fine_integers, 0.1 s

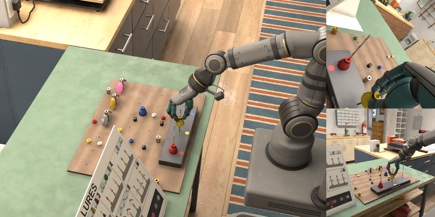R 411 51 94, -1 0 -100, 91 42 0, 10, tips 13 27 104, 20 50 105, 5 51 105. Base. Camera 215 1253 1232, 15 -72 -67, -97 -23 3
41057,5124,9407,-16920,-26385,-9,1046,1257,2737,10428,2023,4974,10535,539,5113,10492,0,0,0

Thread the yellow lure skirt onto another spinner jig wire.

41052,5106,6679,-16938,-26392,-8,0,1269,2961,10382,1928,4823,10506,539,5011,10491,6,6,-1
